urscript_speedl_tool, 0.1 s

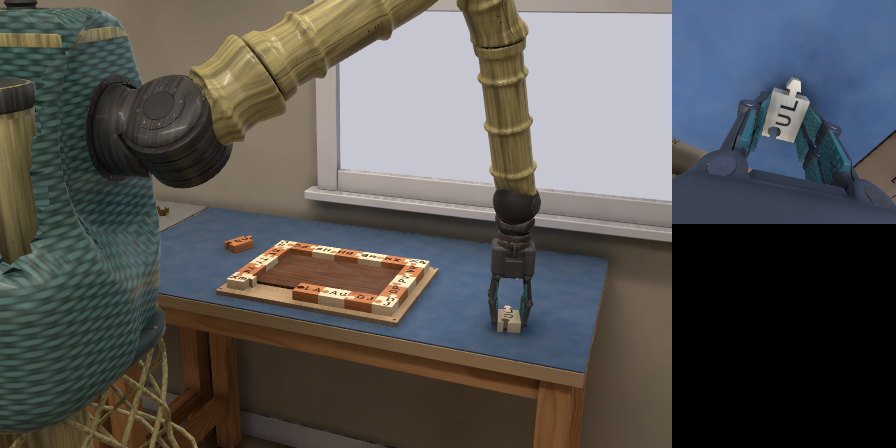R 337 647 1324, 0 100 0, 99 0 -17, 43. Base. Camera 678, 0 33 95, 100 1 0

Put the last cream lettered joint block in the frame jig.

speedl(in_tool([0.000, -0.016, -0.095, 0.00, 0.00, -0.17]), a=5)
rq_move(179)
set_base([0.000, 0.000, 0.00])
